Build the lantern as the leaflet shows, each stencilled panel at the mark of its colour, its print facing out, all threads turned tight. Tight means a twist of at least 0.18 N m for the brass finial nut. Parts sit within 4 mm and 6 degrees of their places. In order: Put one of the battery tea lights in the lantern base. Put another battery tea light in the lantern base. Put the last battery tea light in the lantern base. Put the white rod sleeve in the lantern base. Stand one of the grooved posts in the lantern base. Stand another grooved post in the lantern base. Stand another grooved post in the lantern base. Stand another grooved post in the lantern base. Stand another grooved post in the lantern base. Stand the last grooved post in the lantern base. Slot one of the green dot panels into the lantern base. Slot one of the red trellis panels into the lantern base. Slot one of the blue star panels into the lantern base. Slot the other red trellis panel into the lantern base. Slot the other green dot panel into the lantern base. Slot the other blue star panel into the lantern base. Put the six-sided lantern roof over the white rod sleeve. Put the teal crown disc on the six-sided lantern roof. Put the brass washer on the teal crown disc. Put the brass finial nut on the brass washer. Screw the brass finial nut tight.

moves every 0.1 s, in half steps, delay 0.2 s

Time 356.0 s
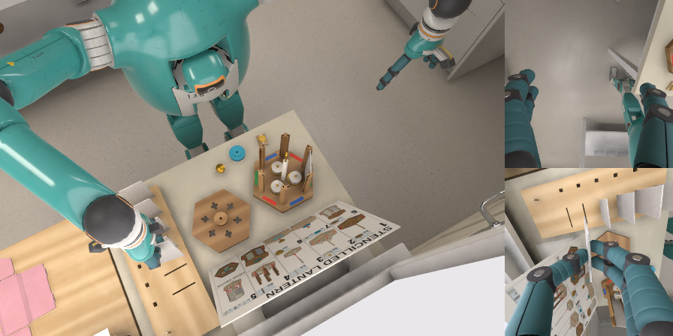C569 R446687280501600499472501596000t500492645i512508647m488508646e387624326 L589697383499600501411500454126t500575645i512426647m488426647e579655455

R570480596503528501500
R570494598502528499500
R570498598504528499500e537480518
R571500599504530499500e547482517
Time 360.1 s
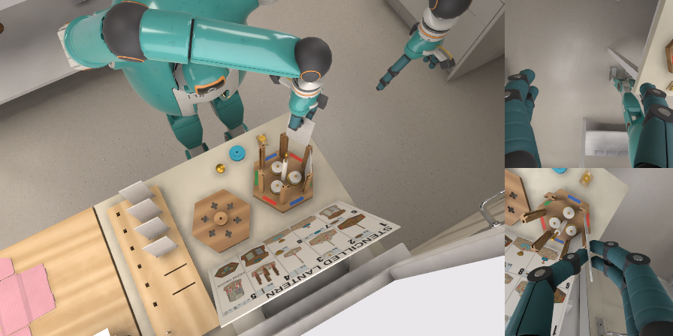C569 R523689350503600506552493585000t500492645i512507646m488508647e447620352 L590697383499600500411500454126t500575645i512426647m488426647e579654455

R500562500e511514496
R500570500
R500570500
R500574500
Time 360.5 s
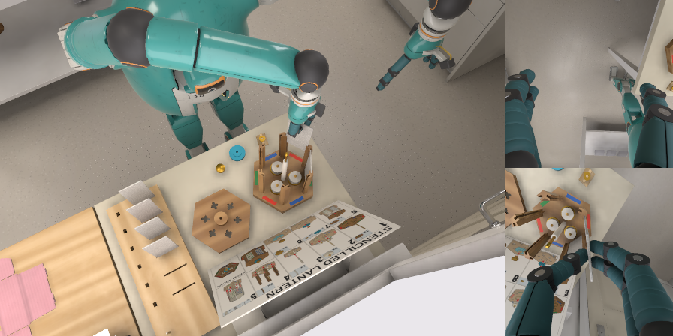C569 R523701350503600506552493585000t500492645i512507646m488508647e449624350 L590697383500600500411500454126t500575645i512426647m488426647e579654456

R502568499
R500556500
R498544501
R500528500
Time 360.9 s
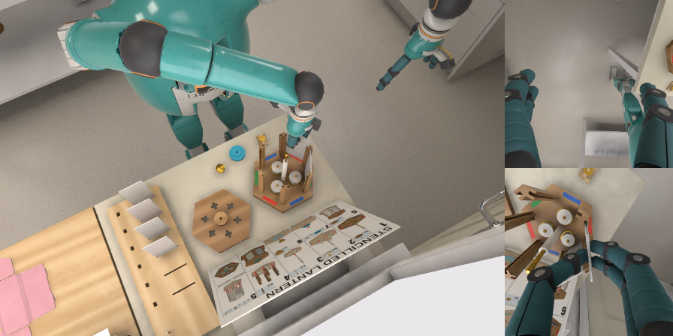C569 R523717350503600507553493585000t500492645i512507646m488508647e453630348 L590697383499600500411500454126t500575645i512426647m488426647e579654455

R500518500
R500508500
hold
hold
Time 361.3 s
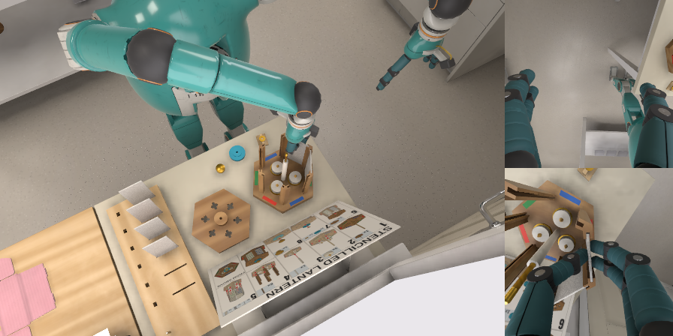C569 R523722350503600506553493585000t500492645i512507646m488508647e454632348 L590697383499600500411500454126t500575645i512426647m488426647e579654455

Rt500506497i500495498m500495498
Rt500502499i500498499m500498499
Rt500499500i500501500m500501500
Rt500498500i500502500m500502500
Rt500497500i500503500m500503500
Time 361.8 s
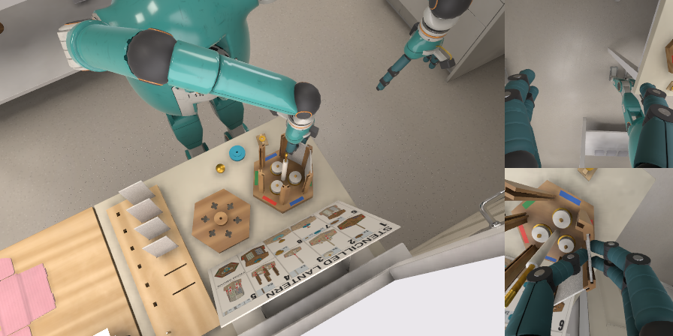C569 R523722350503600506553493585002t500490645i512509647m488510647e454632348 L590697383499600500411500454126t500575645i512426647m488426647e579654455

Rt500496500i500504500m500504500
Rt500489500i500510500m500510500
hold
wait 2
Rt500498500
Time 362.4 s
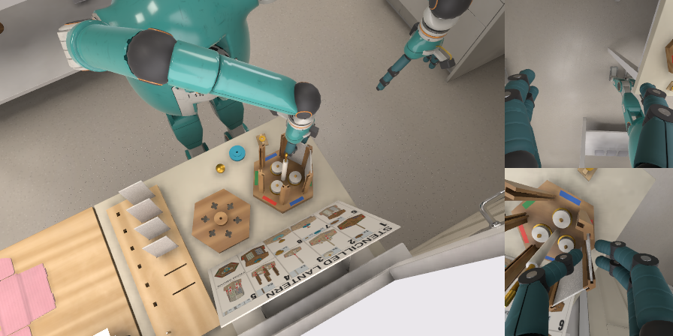C569 R523722350503600507552493585020t500481645i512518647m488518647e454632348 L590697383499600500411500454126t500575645i512426647m488426647e579654455

Rt500498500
R499496498
R499484498t500498500
R495470497t500498500
R482456497
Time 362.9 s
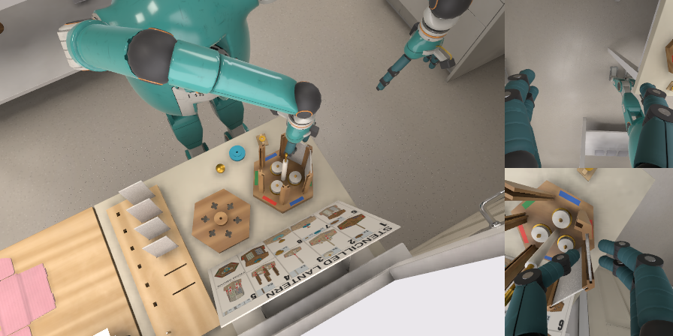C569 R523721350503600506552493585023t500480645i512520647m488520647e453631348 L590697383499600500411500454126t500575645i512426647m488426647e579654455

R462450493
R430464484500498500500
R404486473501496502500
R396498455501486502500t500501500
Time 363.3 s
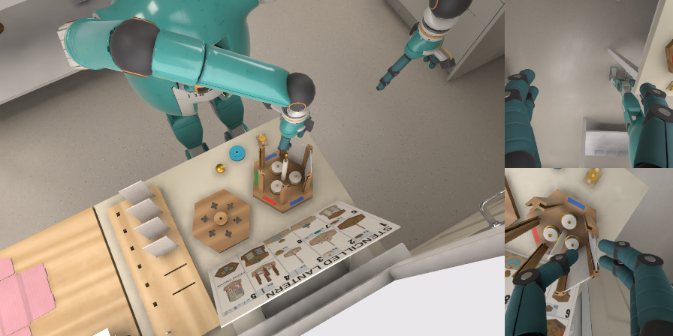C569 R514712348503600506552493585025t500478645i512520647m488520647e444622346 L590697383499600500411500454126t500575645i512426647m488426647e579654455

R402500441498474501500
R406500433497468503500
R409500430497464503500
R412500427494460502500
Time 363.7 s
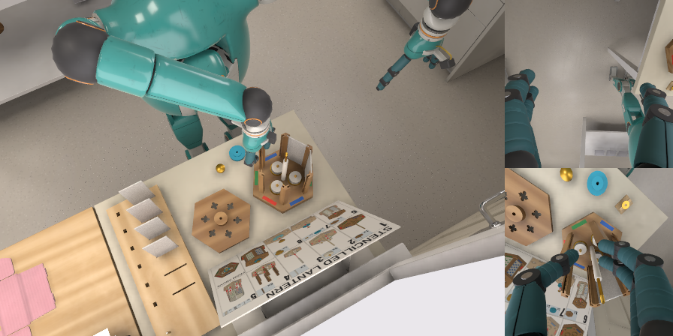C569 R492712336502600505537495593024t500479645i512520647m488520647e426618337 L590697383499600500411500454126t500575645i512426647m488426647e579654455

R414500424494458502500
R414500424494456502500e420510473
R412502425494456502500e418512478
R412500427496456501500e407528470
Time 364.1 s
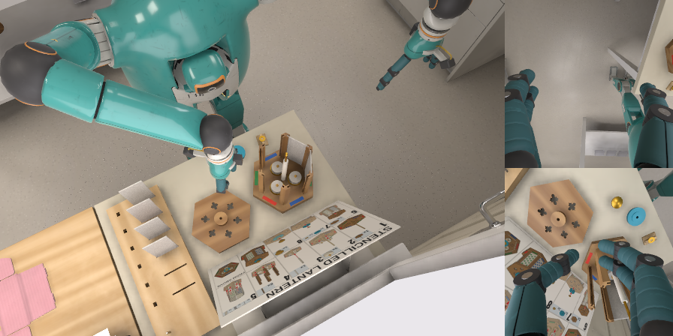C569 R473712319500600502506498600024t500479645i512520647m488520647e407619330 L590697383499600500411500454126t500575645i512426647m488426647e579654455

R412498425496456499500e404536473
R411502423494458500500e411534482
R414502426494462500500e420528493
R420508431496468499500e424536492
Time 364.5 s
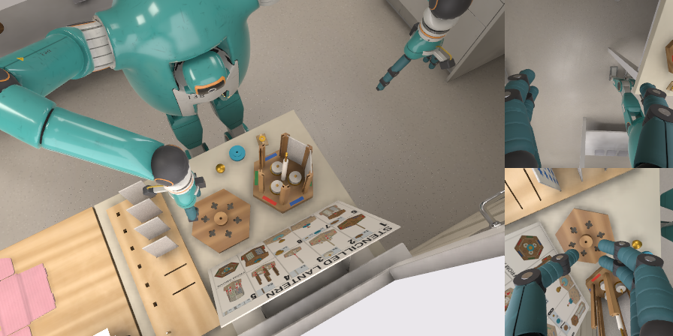C569 R453712302501600498473502596024t500479645i512520647m488520647e386626324 L589697383499600500411500454126t500575645i512426647m488426647e579655455

R425512435498474501500e435544493 Le500500500
R437516446498482501500
R453516458498490501500
R474520477498496501500
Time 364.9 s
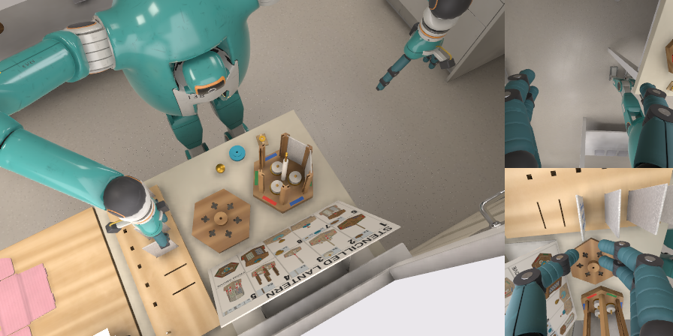C569 R437714288502600497455504589024t500479645i512520647m488520647e372635323 L589697383499600500411500454126t500575645i512426647m488426647e579655455

R489522491
R497514497
hold
hold
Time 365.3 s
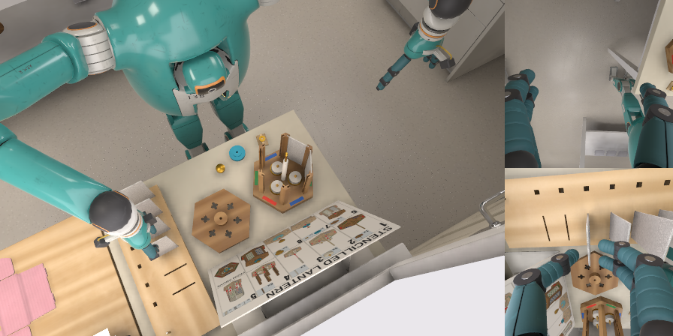C569 R433718284502600496453504588024t500479645i512520647m488520647e370637323 L590697383499600500411500454126t500575645i512426647m488426647e579655455

R501500502
R501502502t500504500i500496500m500496500
R502510499t500502499i500498499m500498499
R501520497t500505499i500495499m500495499
R501528497t500501500i500499500m500499500
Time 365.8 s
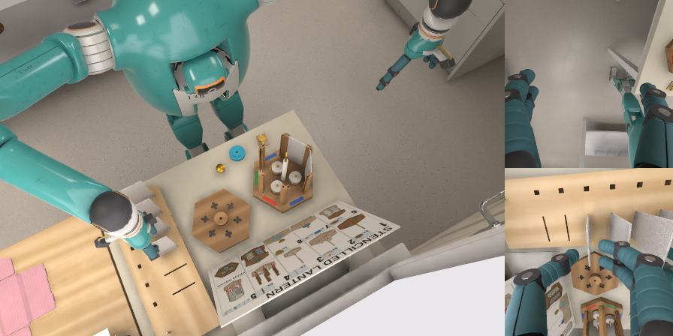C569 R433719285502600496453505588021t500481645i512518647m488519647e370637322 L590697383499600500411500454126t500575645i512426647m488426647e579655455

R502532499t500503500i500498500m500497500
R501526502t500500501i500500501m500500501
R498518501t500502500i500498500m500498500
R500508500t500499500i500501500m500501500
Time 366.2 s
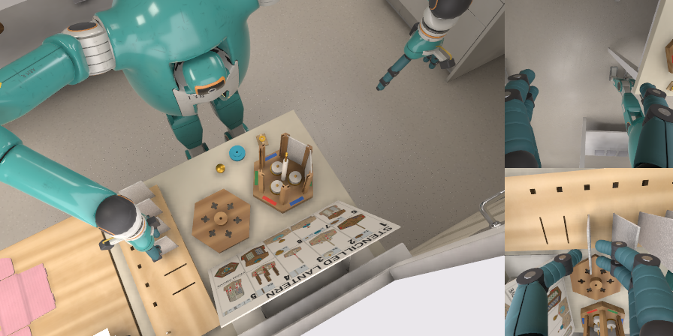C569 R434725284502600496453504588015t500484645i512516646m488516646e372639321 L590697383499600500411500454126t500575645i512426647m488426647e579655455

Rt500499500
Ri500501500m500501500
hold
Rt500503500i500496500m500496500
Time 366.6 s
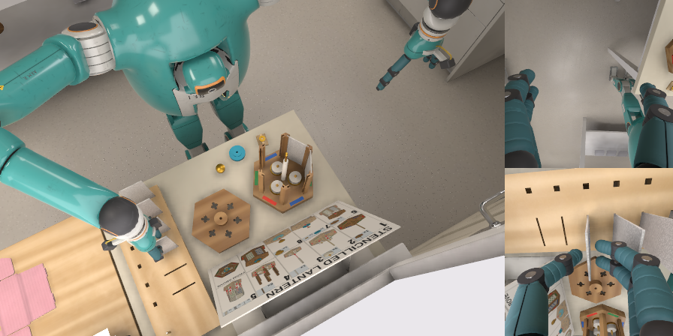C569 R434726284502600496453505588016t500483645i512516646m488516646e372640321 L590697383499600500411500454126t500575645i512426647m488426647e579655455

Rt500504500m500495500
Ri500496500
Rt500504500i500495500m500495500
Rt500504500m500495500
Rt500504500i500495500m500495500
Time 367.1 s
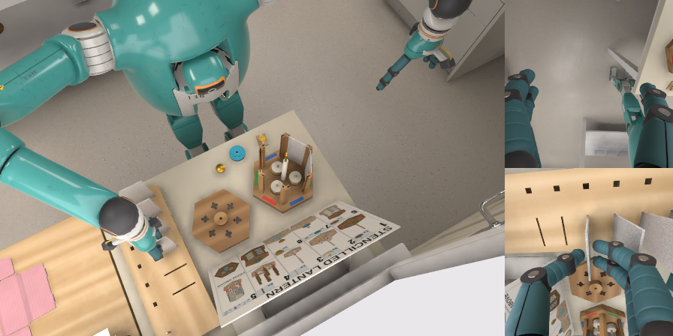C569 R434726284502600496453505588007t500487645i512512646m488511647e372640321 L590697383499600500411500454126t500575645i512426647m488426647e579655455

Rt500504500i500495500m500495500
Rt500502500i500495500m500498500
Rt500502499i500499499m500498499
Rt500505498i500497498m500496498
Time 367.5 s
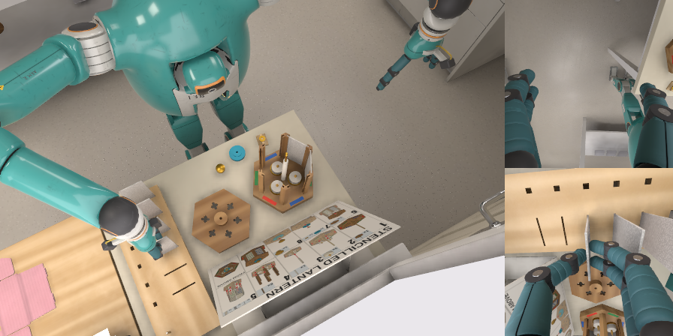C569 R434726284502600496453505588000t500490646i512507647m488508647e372640321 L590697383499600500411500454126t500575645i512426647m488426647e579655455

Rt500508496i500495497m500494497
hold
R500498500t500508496m500493497
R500484500t500508497i500494498
R504468501500498500500
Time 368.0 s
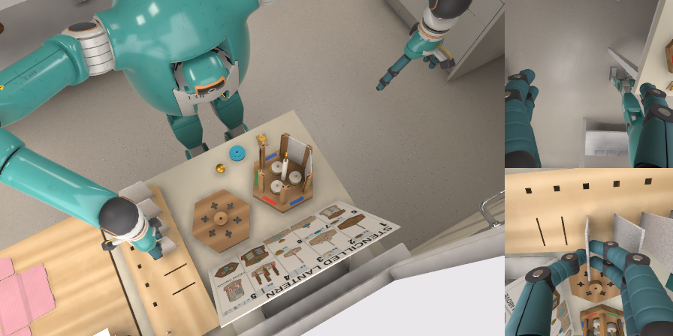C569 R434726284502600496453505588000t500491645i512507646m488507646e372640321 L590697383499600500411500454126t500575645i512426647m488426647e579655455

R521452506500484500500
R542442512503466501500e528478502
R570444522503444501500e547476498
R591450528501426502500
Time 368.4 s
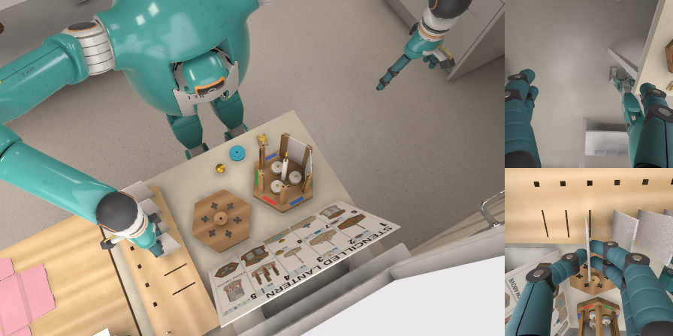C569 R438716286502600497442504581000t500491645i512507647m488507646e374636322 L589697383500600500411500454126t500575645i512426647m488426647e579654455

R593462530501420504500
R588470527503420503500
R584464526503418501500
R579466526500418500500e566496496
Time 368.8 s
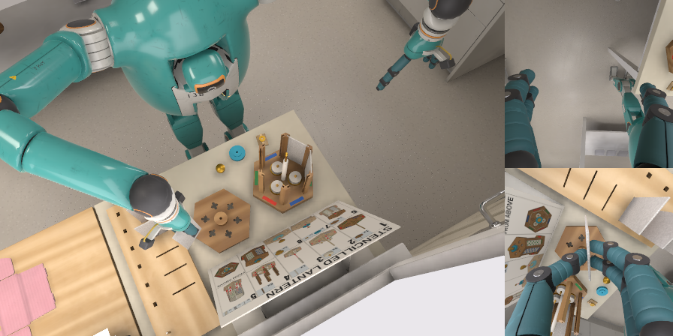C569 R458707292501600499407501536000t500491645i512507647m488507646e388634319 L590697383499600501411500454126t500575645i512426647m488426647e579654455

R577470526500418500500e567496500
R577470524499418503500
R577468524499416503500
R575472525499418503500
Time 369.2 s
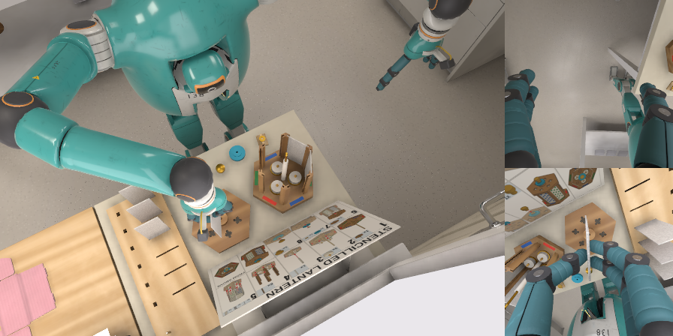C569 R475700298500600500404500473000t500491645i512507647m488507646e404634319 L590697383500600500411500454126t500575645i512426647m488426647e579654455

R574470523498418501500
R575468525498418501500
R575470525498418501500e574502521
R579470526498418501500
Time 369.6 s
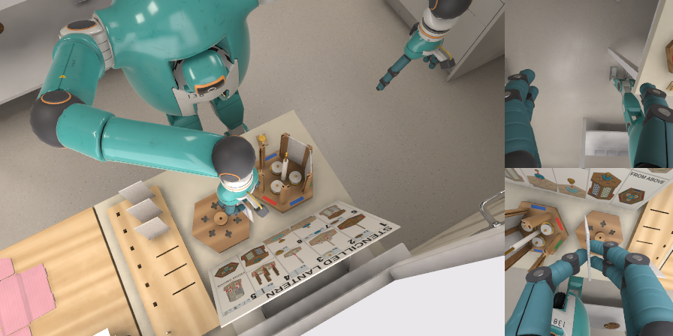C569 R492693304499600499438498422000t500491645i512507647m488507646e419636321 L590697383500600501411500454126t500575645i512426647m488426647e579654455

R582466527498418501500
R583464531497418499500
R584466535497422499500
R579468538497428499500
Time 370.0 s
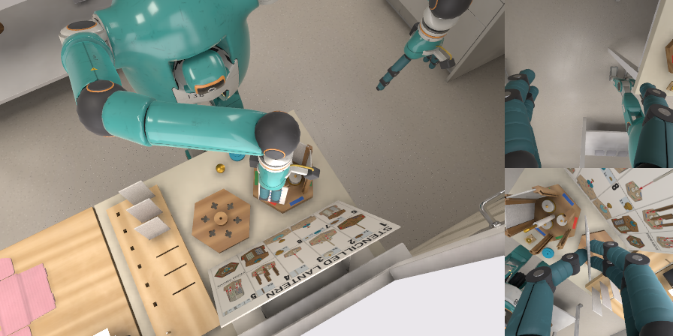C569 R510686310500600497496497400000t500491645i512507647m488507646e437638328 L590697383500600500411500454126t500575645i512426647m488426647e579654455

R557480543497440499500
R531494545497456499500
R511508530497472499500
R502518512499484498500
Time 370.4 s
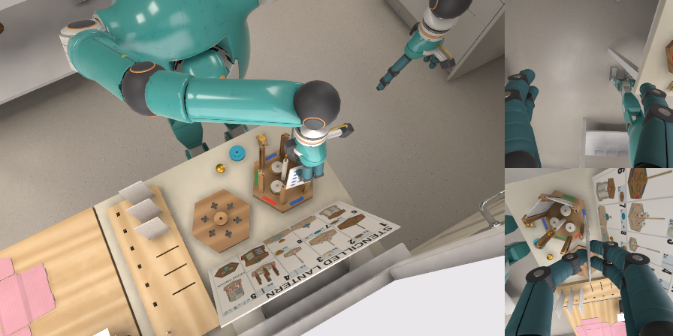C569 R522681318501600496537496407000t500491645i512507647m488507646e449639337 L590697383499600500411500454126t500575645i512426647m488426647e579654455

R499516503
R500506500500498500500
hold
R500500500
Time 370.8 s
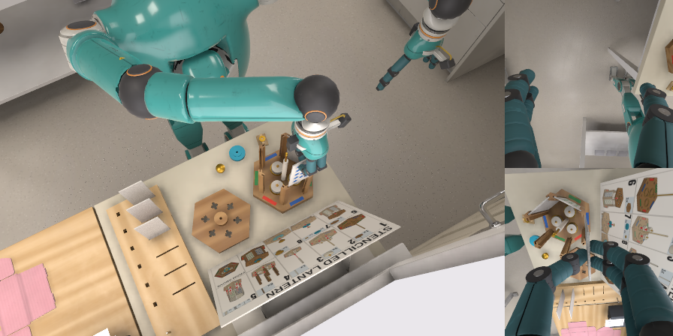C569 R523684321502600496547495412000t500491645i512507647m488507646e449640336 L590697383499600501411500454126t500575645i512426647m488426647e579654455

hold
hold
R498502501
R495502504501498497500
R495504506
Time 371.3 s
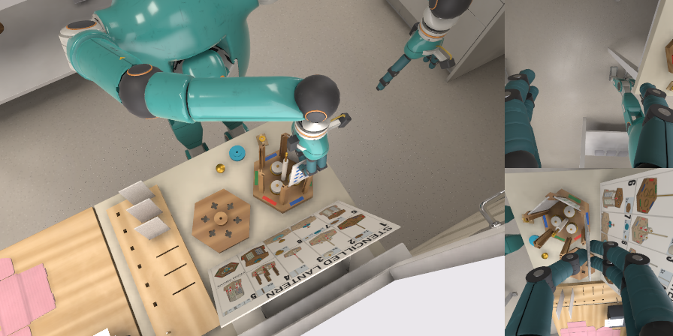C569 R523684321502600496547495412000t500491645i512507647m488507646e448640335 L590697383499600500411500454126t500575645i512426647m488426647e579654455

R497508503499498498500
R500512500
R500512500
R500510500
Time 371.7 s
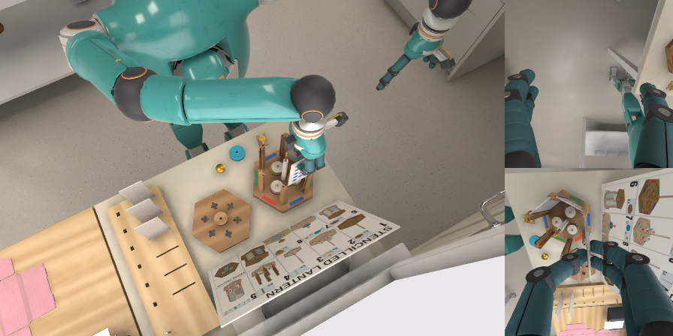C569 R522686321504600496548494413000t500491645i512507647m488507646e446640333 L589697383499600500411500454126t500575645i512426647m488426647e579654455

R500506500
R500506500
R500506500
R500506500
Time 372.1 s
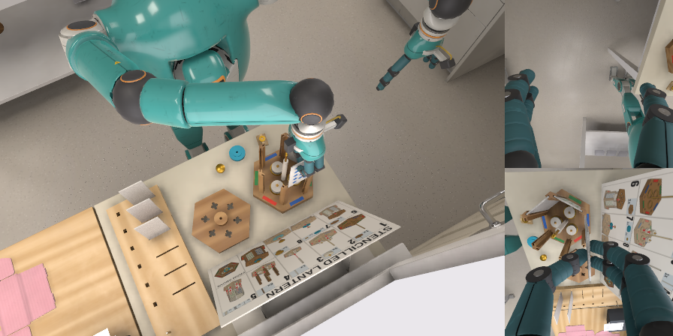C569 R522687321504600496548494413000t500491645i512507647m488507646e446640333 L590697383499600500411500454126t500575645i512426647m488426647e579654455

R500508500
R500508500
hold
hold
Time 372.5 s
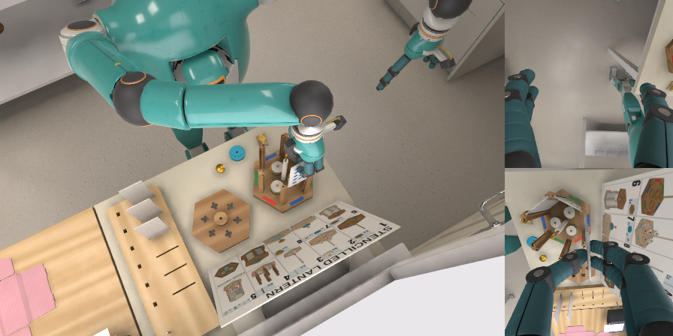C569 R522689321504600496549494413000t500491645i512507647m488507646e446641332 L590697383499600500411500454126t500575645i512426647m488426647e579654455

hold
R500514500
R500530500
R500550500e497514490
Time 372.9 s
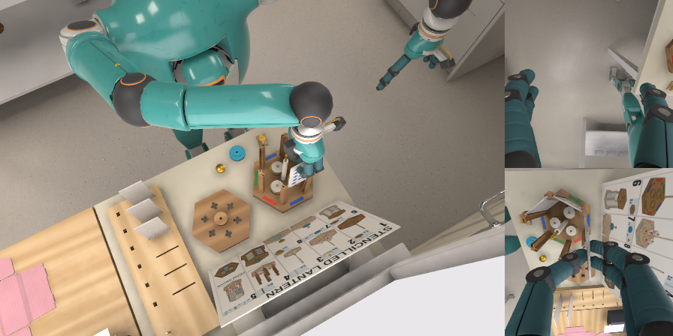C569 R522690321504600496548494413000t500491645i512507647m488507646e446641332 L590697383499600500411500454126t500575645i512426647m488426647e579654455

R500562500e498518488
R500568500
R499572498
R500568500
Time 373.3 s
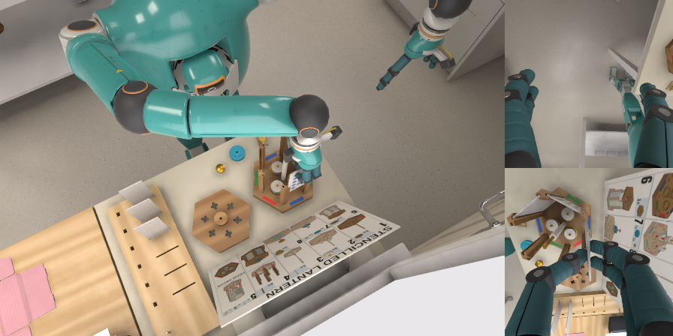C569 R522704321504600496548494413000t500491645i512507647m488507646e445646329 L590697383499600500411500454126t500575645i512426647m488426647e579654455

R500568500
R500558500
R500544500i500493497m500494498
R501530502
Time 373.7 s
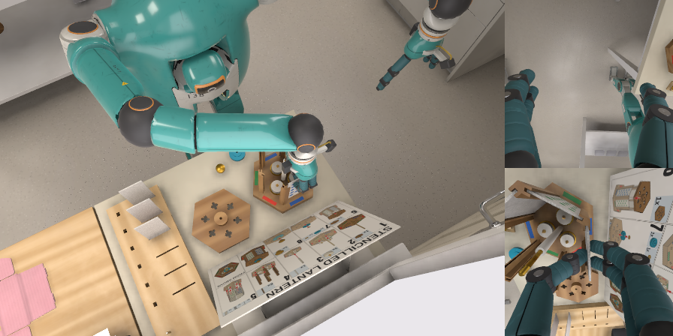C569 R522718321504600496548494413000t500491645i512507647m488507646e445653326 L590697383499600500411500454126t500575645i512426647m488426647e579654455

R501518502
hold
hold
Rt500506497i500495497m500495498
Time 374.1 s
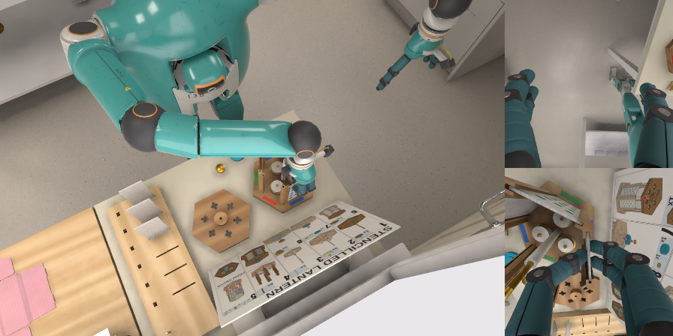C569 R522722321504600496548494413000t500491645i512507646m488507647e445655326 L590697383499600500411500454126t500575645i512426647m488426647e579654455

Rt500502499i500498499m500498499
Rt500499500i500501500m500501500
Rt500498500i500502500m500502500
Rt500497500i500503500m500504500
Rt500496500i500504500m500505500
Rt500490500i500511500m500511500
hold
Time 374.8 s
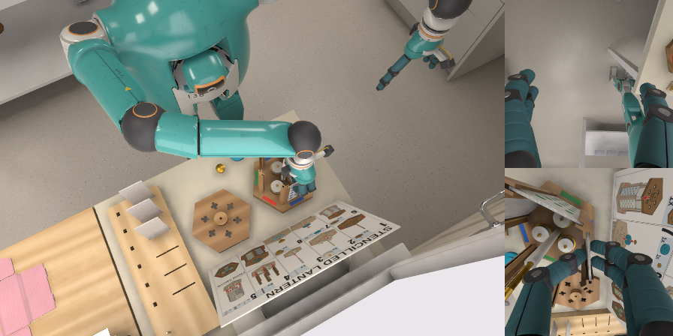C569 R522722321504600496548494413006t500488645i512510646m488511647e445655326 L590697383499600500411500454126t500575645i512426647m488426647e579654455

hold
hold
hold
hold
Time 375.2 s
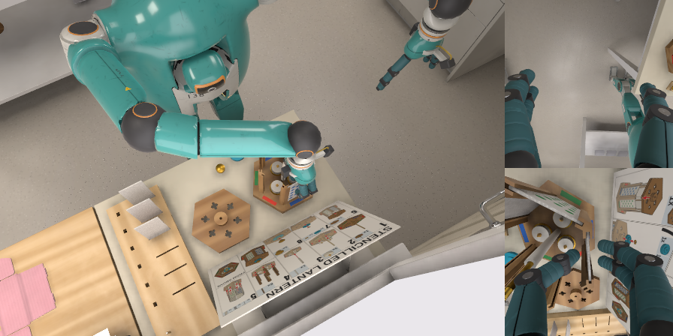C569 R522722321504600496548494413024t500479645i512520646m488520647e445655326 L590697383499600500411500454126t500575645i512426647m488426647e579654455

R500496500
R500484500
R497468499500502500500
R483454499501516502500
R465450496503534501500
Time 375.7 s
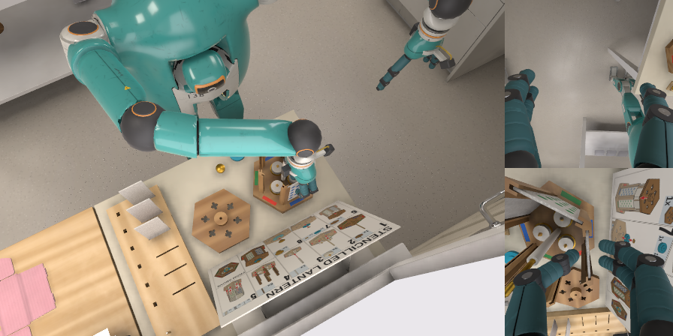C569 R522720321504600496548494413024t500479645i512520646m488520647e445654326 L590697383499600500411500454126t500575645i512426647m488426647e579654455

R435468487503556501500
R409490478503574501500e422460470
R404500475503580501500
R409500476503582501500
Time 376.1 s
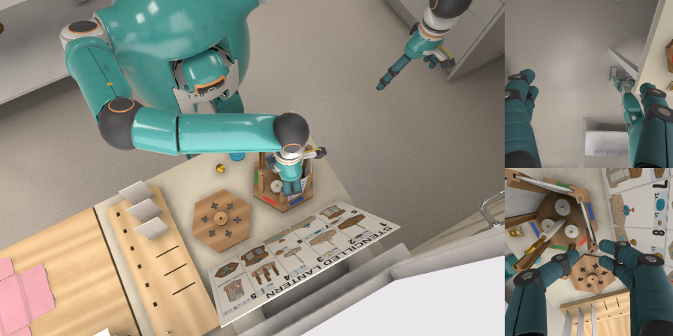C569 R508712319502600496510496401024t500479645i512520646m488520647e433645322 L590697383499600500411500454126t500575645i512426647m488426647e579654455

R416500478504584501500
R420500479504584499500
R422500478502582499500e432474496
R424500480503582501500
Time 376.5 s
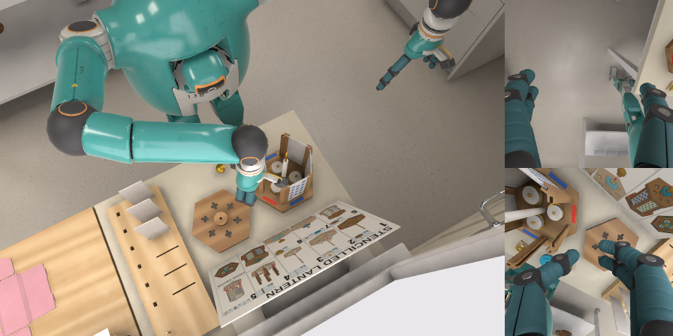C569 R489712313500600497449498414024t500479645i512520646m488520647e415640318 L590697383499600500411500454126t500575645i512426647m488426647e579654455

R426500479502582499500
R426500479502582499500
R424500480502582499500
R423500480501582497500e430484511
